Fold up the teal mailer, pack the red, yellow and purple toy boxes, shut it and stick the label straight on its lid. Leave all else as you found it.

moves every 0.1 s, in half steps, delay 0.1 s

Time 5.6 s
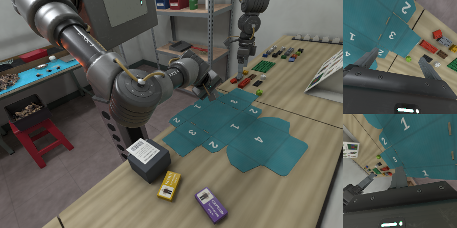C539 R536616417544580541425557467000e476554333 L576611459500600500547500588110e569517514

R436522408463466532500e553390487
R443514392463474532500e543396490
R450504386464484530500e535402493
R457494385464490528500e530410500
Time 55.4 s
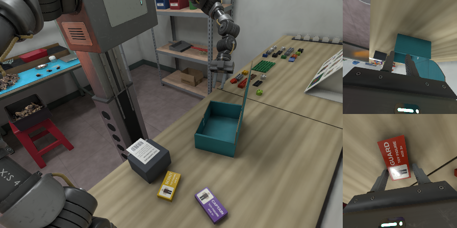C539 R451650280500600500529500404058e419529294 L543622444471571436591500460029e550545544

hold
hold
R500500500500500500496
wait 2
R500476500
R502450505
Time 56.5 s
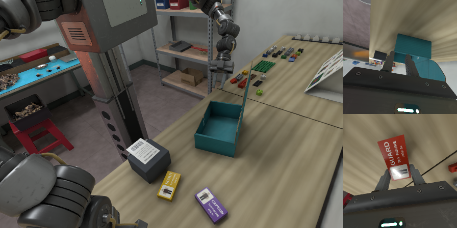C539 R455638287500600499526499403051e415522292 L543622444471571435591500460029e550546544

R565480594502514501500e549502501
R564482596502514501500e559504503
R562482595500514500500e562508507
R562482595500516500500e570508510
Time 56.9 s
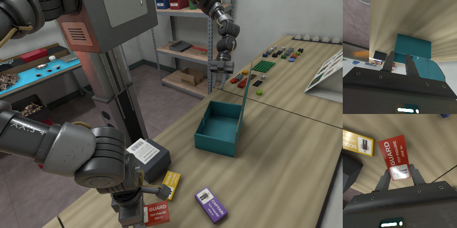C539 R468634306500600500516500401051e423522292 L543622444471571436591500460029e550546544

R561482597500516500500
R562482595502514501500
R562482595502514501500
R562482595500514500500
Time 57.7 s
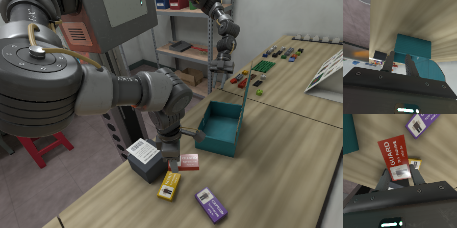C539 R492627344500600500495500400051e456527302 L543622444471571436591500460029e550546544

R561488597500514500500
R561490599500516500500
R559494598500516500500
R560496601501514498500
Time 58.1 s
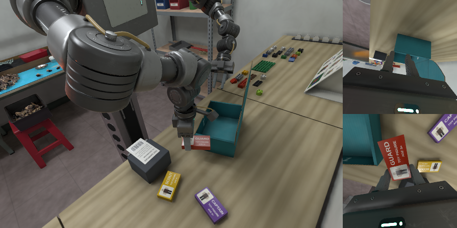C539 R504624363500600500485500401051e474529315 L543622444471571436591500460029e550546544

R558498600501514498500e580498588
R559500598500514500500e579486591
R559498598500514500500e570494597
R559498598500514500500e558504596
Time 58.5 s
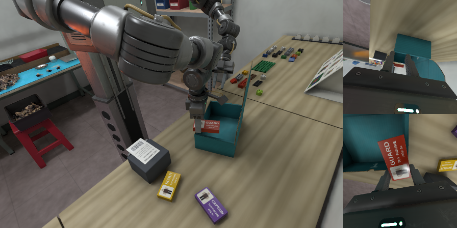C539 R516624383500600500475500403051e490529332 L543622444471571436591500460029e550546544

R557500597501514498500e549508596
R557500597501514498500
R552500593500514500500
R550498584500512500500
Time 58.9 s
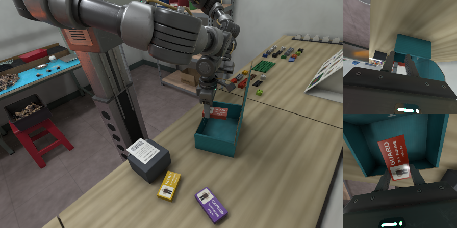C539 R528624403500600500466500406051e501530352 L543622444471571436591500460029e550546544

R538498564501510498500
R524498540501506498500
R509500519
hold
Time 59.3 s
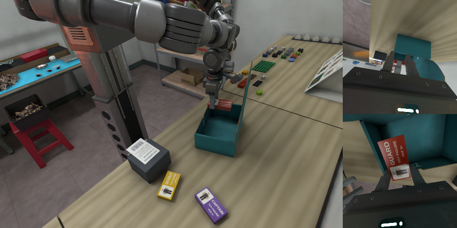C539 R535624415500600500460500408051e505531367 L544622444471571435591500460029e550546544

R500500500
hold
hold
R508520497
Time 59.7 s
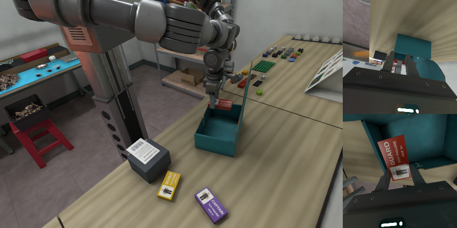C539 R535624415500600500460500408051e505531368 L543622444471571435591500460029e550546544

R514546493500496500500
R510574491
R506588496
R500584500
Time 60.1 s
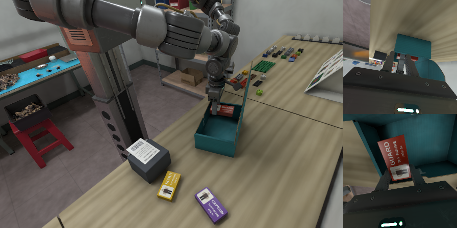C539 R537634414500600500462500408051e504535371 L543622444471571436591500460029e550546544

R500568500
R500550500
R500538500498500499510
R500522500498500499506
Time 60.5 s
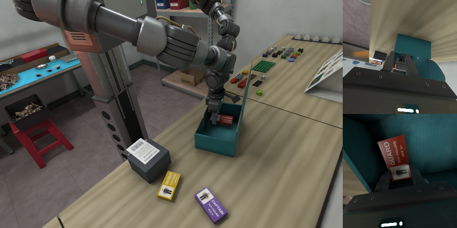C539 R537647414500600500462500408051e501544377 L543622444471571435591500460029e550546544

hold
R500500500
R498500499
hold
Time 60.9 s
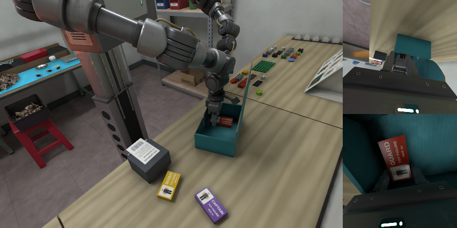C539 R537649414500600500462500408057e501546379 L543622444471571435591500460029e550546544

hold
hold
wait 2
R500476500
R500450500
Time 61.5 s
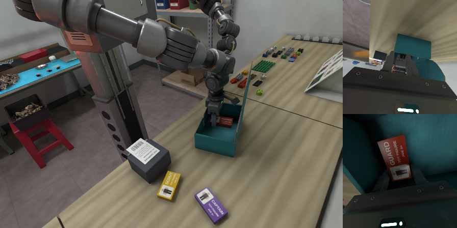C539 R537649414500600500462500408057e501546379 L543622444471571435591500460029e550546544

R501422498
R497406497
R491402481502504501500
R482416460502508501515e505446431
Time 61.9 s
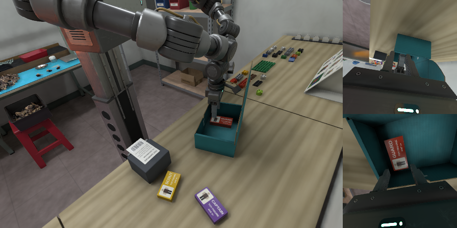C539 R536633414501600500462500408057e503538372 L543622444471571435591500460029e550546544

R468448432499514502500
R457478411499518502500
R451498399501520503500
R454502398502520501500
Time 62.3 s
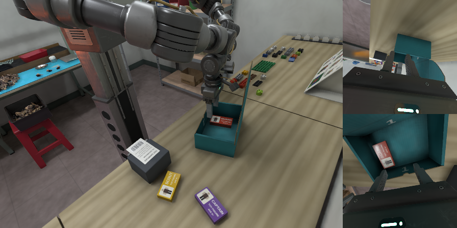C539 R530624400500600500453500412072e502531355 L543622444471571435591500460029e550546544

R453502400500520500500
R453502400500520500500
R454502398499522502500
R458504398499522502500
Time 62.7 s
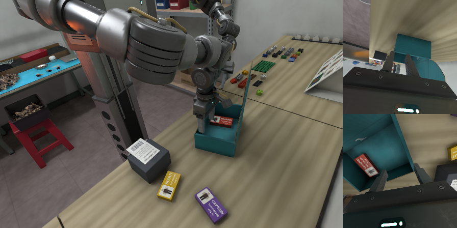C539 R521624379501600500441500420072e492531335 L543622444471571435591500460029e550546544

R462508393500520500500
R469514394500520500500e436492430
R477518393500520500500
R485522392500520500500
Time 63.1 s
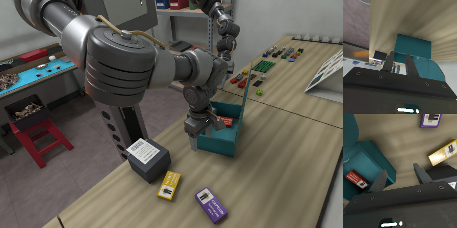C539 R514626358500600500430500429072e479530320 L543622444471571435591500460029e550546544

R490526394500520500500
R496530394500522500500
R499530398500520500500
R501528405500518500500
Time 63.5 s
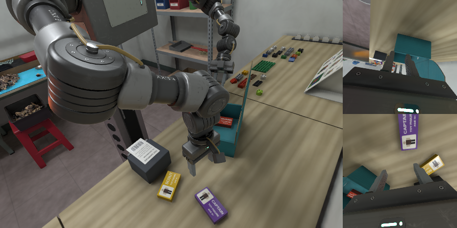C539 R512632337500600500420500440072e468531311 L543622444471571435591500460029e550546544

R500522426500514500500
R499514450500510500500
R502506475
R499502491498502499500
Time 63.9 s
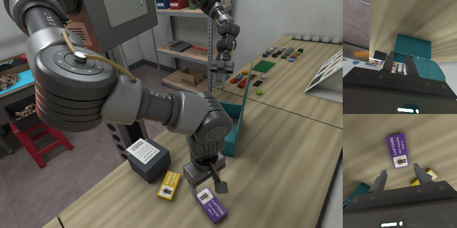C539 R513636324500600501415500447072e464532309 L543622444471571436591500460029e550546544

hold
R500500500
hold
hold
R501518498
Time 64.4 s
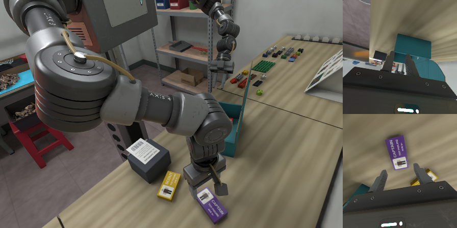C539 R513636323500600500415500448072e464532309 L543622444471571435591500460029e550546544

R500538496500502500500
R499552497
R501552498
R501546498
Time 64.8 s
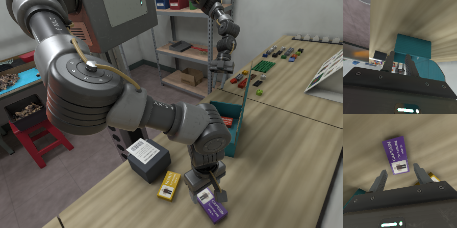C539 R513643322500600500414500448072e465536311 L543622444471571435591500460029e550546544

R500536500500500500476
R499522502
hold
R500502500
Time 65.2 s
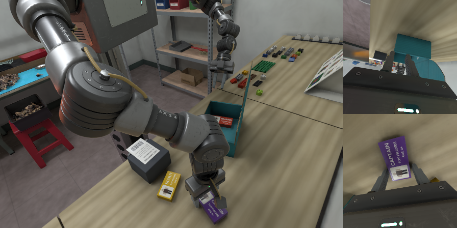C539 R513650322500600500414500448056e466541314 L543622444471571435591500460029e550546544

hold
hold
R500500500500500500496
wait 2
R500478500
R500452504e498464480
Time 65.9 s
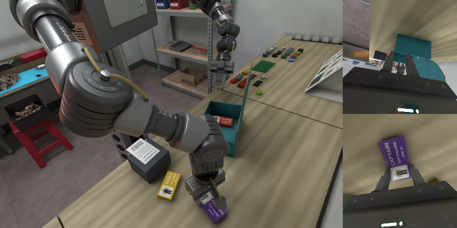C539 R513650322500600500414500448051e466541314 L543622444471571435591500460029e550546544

R498430521500494500500
R490426544500488500500
R489432569500484500500
R486444585499480502500
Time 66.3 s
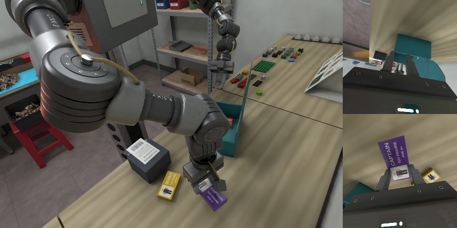C539 R512636328500600500417500444051e465533310 L543622444471571436591500460029e550546544

R490454596499478502500
R495460600500476500500
R503466601502476501500
R511474602502474501500
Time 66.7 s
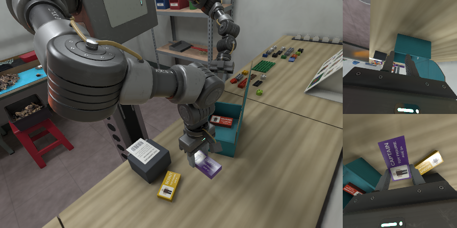C539 R510627347501600500427500432051e469529311 L543622444471571435591500460029e550546544

R524484603500476500500
R533492603500476500500e573502569
R538496600499476502500e572500576
R541498599500476500500e568502581
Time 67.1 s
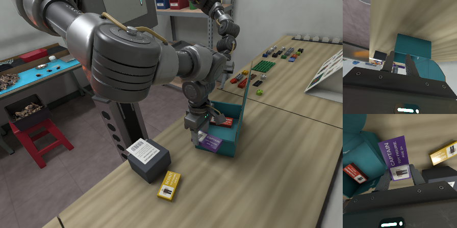C539 R515624367500600500439500421051e481530321 L543622444471571436591500460029e550546544

R543500600500478500500
R543500600501478498500
R539498594501478498500
R536498584500480500500
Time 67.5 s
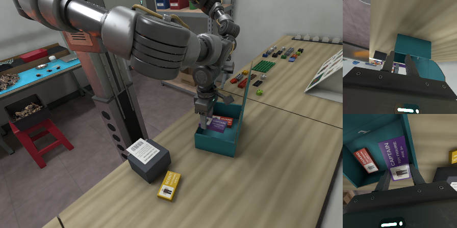C539 R523624387500600500453500412051e494530338 L543622444471571436591500460029e550546544

R528500564500484500500
R518500544500490500500
R509500521
R501498507501498498500
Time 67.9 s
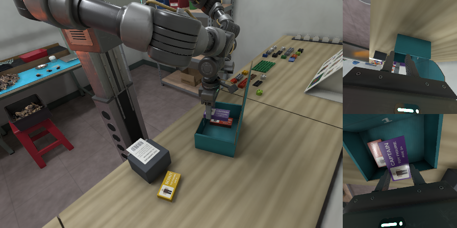C539 R528624399500600500461499408050e500531351 L544622444471571435591500460029e550546544

hold
hold
hold
R509518495
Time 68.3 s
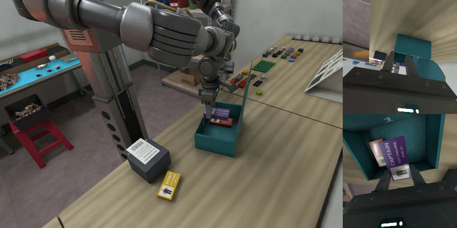C539 R528624399501600500462500408050e500531352 L543622444471571436591500460029e550546544

R516540492
R514568493
R506582496500500500500
R501582498
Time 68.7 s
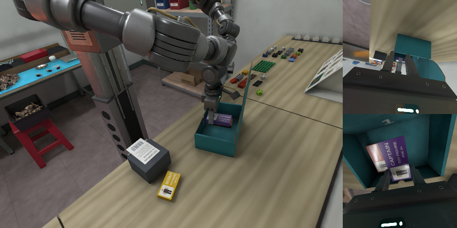C539 R531634398500600500462500408050e500535354 L543622444471571436591500460029e550546544

R498570499
R499552502
R500540504
R504526510
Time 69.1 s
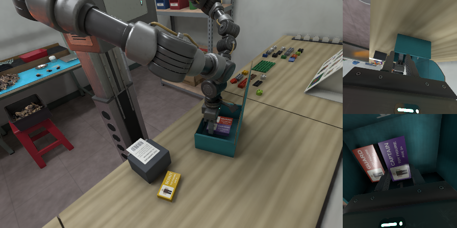C539 R531646398500600500462500408050e498544359 L543622444471571435591500460029e550546544

R505514513500500500510
R504506512500500500506
R501502507
hold
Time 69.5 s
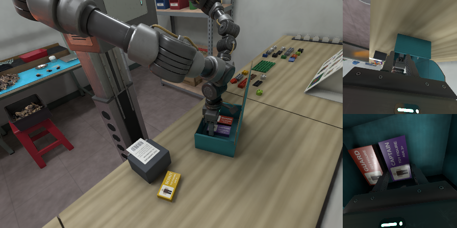C539 R531649401500600500462500408057e498546363 L543622444471571435591500460029e550546544

hold
hold
R501476498
R500448500
R500418500
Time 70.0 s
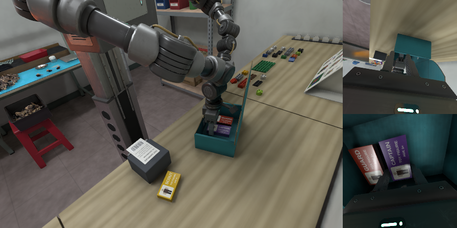C539 R532648401500600500462500408056e498545362 L543622444471571435591500460029e550546544

R497402497500502500500e515436463
R486404481500512500500
R470420462499526502506e496446438
R453452437501546503500e476468418
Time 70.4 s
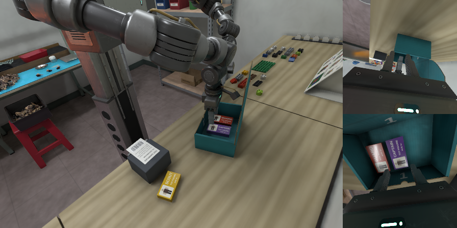C539 R531631400501600500459500409056e500535355 L543622444471571435591500460029e550546544

R436484419502560501500e462476408
R427504409502566501500e449492405
R427506409500566500500
R427506409499566502500
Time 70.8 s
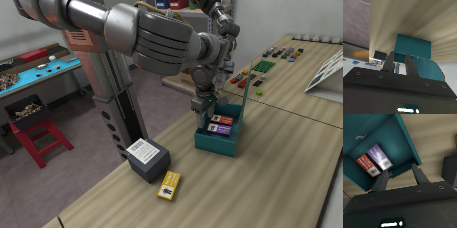C539 R520625385500600500429500429063e493529337 L543622444471571435591500460029e550546544

R429504410499566502500
R427504409499566502500
R427506409500566500500
R427506409500566500500e406498424
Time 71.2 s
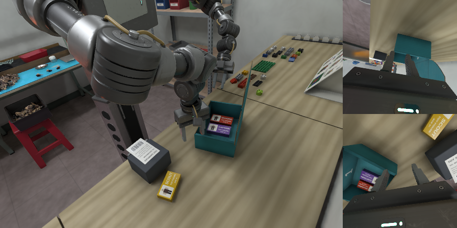C539 R506626367500600500405500468063e478531320 L543622444471571435591500460029e550546544

R429504410500566500500e405494432
R434504414500562500500e405492441
R441504423500556500500e413494453
R455504442500542500500
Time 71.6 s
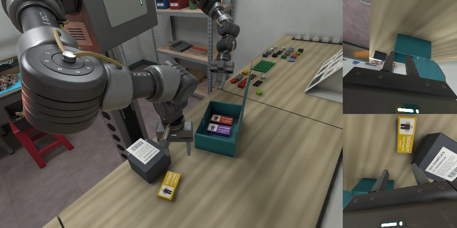C539 R492627349500600500401500513063e459531306 L543622444471571435591500460029e550546544

R470502464500528500500
R487500484500514500500
R496500494
hold
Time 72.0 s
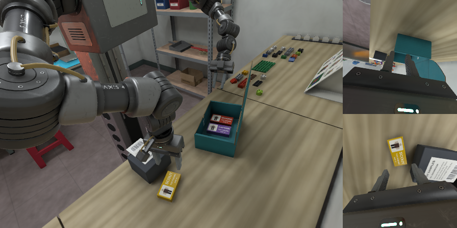C539 R485627340500600500406500534062e449530300 L543622444471571436591500460029e550546544

hold
hold
R499520502
R501540503
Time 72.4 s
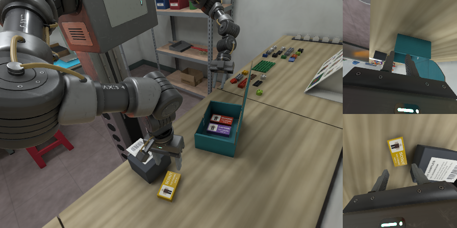C539 R485627340500600500406500534062e449530300 L543622444471571435591500460029e550546544

R501564503
R502574501500500500500
R497574501
R498562499
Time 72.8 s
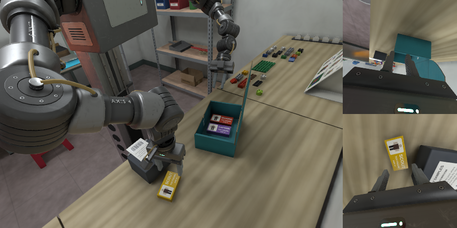C539 R485638341500600500406500534062e449537303 L543622444471571435591500460029e550546544

R500548500
R500534500500500500485e506516511
R500520500e506508507
Re504502502
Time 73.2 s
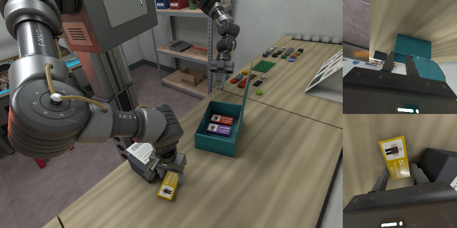C539 R485649341499600500406499534062e449543306 L543622444471571436591500460029e550546544

R499502502
hold
hold
R500502500500500500496
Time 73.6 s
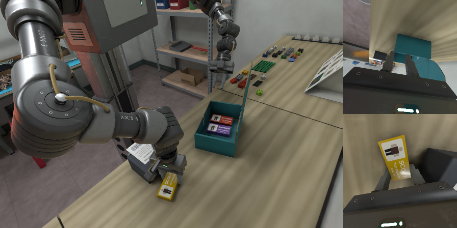C539 R485650341499600500406499534051e450543306 L543622444471571435591500460029e550546544

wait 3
R500478500
R503454503500498500500
R515432515500484500500
R527426533500466500500
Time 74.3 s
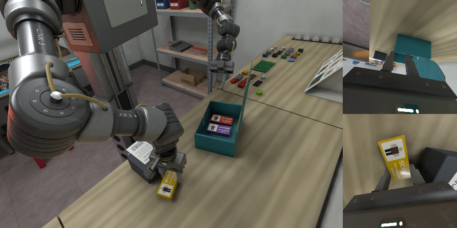C539 R485646341500600500406500534050e450541305 L543622444471571436591500460029e550546544

R546434552500446500500
R557448565500434500500e584468533
R563456572500428500500
R564458575500424500500
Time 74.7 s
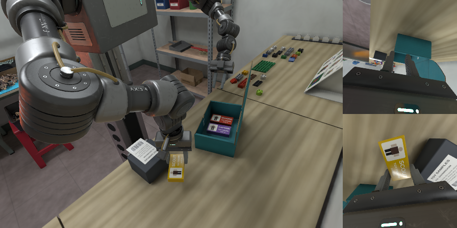C539 R493633350500600500400500502050e461534307 L543622444471571435591500460029e550546544

R562466576500426500500
R563472576500426500500
R566480580500426500500
R566488582500426500500
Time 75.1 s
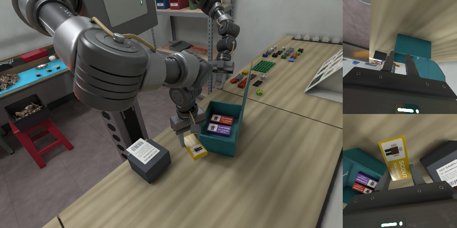C539 R506626365500600500413500451050e478530319 L543622444471571436591500460029e550546544

R564494581500428500500
R558498574500434500500e563486578
R547500559501446498500
R534500542501462498500
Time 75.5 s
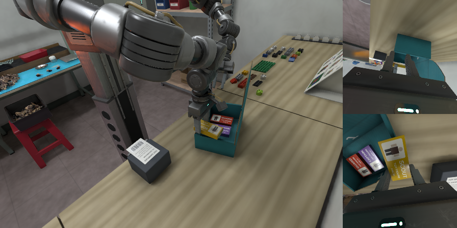C539 R518624381499600500446499416050e492528334 L544622444471571435591500460029e550546544

R516500520500480500500
hold
hold
R500500500
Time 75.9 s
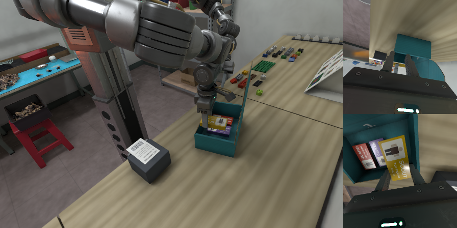C539 R523624387499600500462500408050e496526341 L543622444471571435591500460029e550546544

hold
R502510501
R507532499501504498500
R508558497501506498500
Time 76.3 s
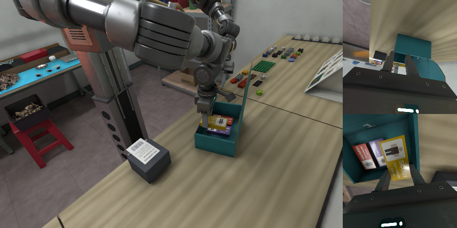C539 R523625387500600500462500408050e496527341 L543622444471571435591500460029e550546544

R505580498
R503584499
R500574500
R501558503
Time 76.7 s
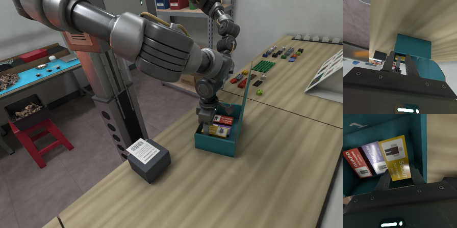C539 R524639386500600500459500409050e495536344 L543622444471571436591500460029e550546544

R500542504
R505528509
R505526513
R508526518497500503510
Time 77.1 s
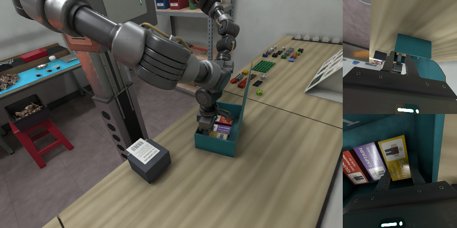C539 R525646387501600502459502409050e494541346 L543622444471571435591500460029e550545543

R508526518497500503507
R502526510
hold
R498526504
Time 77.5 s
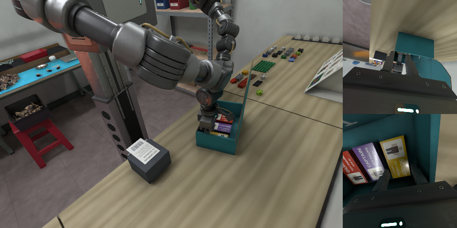C539 R526646389502600503460503409056e494542347 L543622444471571435591500460029e550546543

hold
hold
hold
hold
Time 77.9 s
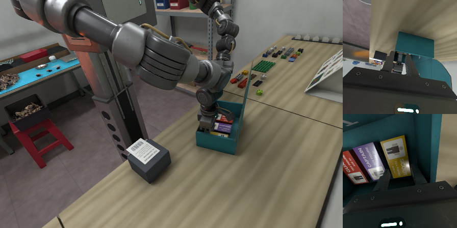C539 R526646389502600503460504409055e494542348 L543622444471571435591500460029e550546543

hold
R497502501 L494502484
R497474501 L483504467
R499434502e519452495 L467506443
